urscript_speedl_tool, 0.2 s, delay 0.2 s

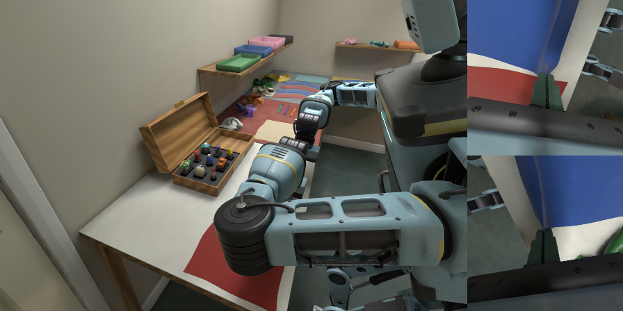R 266 538 716, 1 100 -1, -90 1 44, 2. L 165 529 519, 0 100 0, 90 0 -43, 2. Base. Camera 1374, 1 55 84, 100 -3 0

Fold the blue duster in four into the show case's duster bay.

speedl(in_tool([-0.002, 0.094, -0.038, -0.01, 0.02, 0.03]), a=5) # right
rq_move(252) # right
speedl(in_tool([0.003, -0.110, -0.047, -0.01, 0.00, 0.07]), a=5) # left
rq_move(254) # left
set_base([0.000, 0.000, 0.00])
